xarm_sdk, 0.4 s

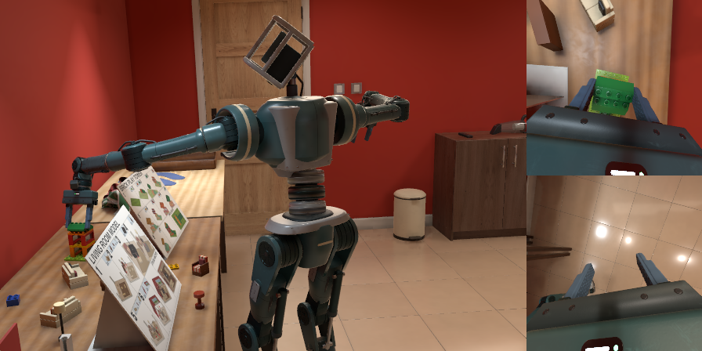R 407 -663 276, 35 0 -94, -1 -100 -1, 76. L 429 646 120, -27 26 -93, 69 72 0, 63. Base. Camera -1413 1050 672, 82 -53 -22, -55 -84 -4
right.set_servo_cartesian([407.2, -663.1, 276.1, -179.6, -20.7, -0.7])
right.set_gripper_position(584)
left.set_servo_cartesian([428.6, 646.1, 120.4, 179.9, -22.0, 136.2])
left.set_gripper_position(483)
base.move(0.0, 0.0, 0.0)

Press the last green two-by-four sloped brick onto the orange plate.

left.set_servo_cartesian([428.6, 646.3, 112.9, 180.4, -21.9, 136.0])
left.set_gripper_position(406)
base.move(0.0, 0.2, 0.0)
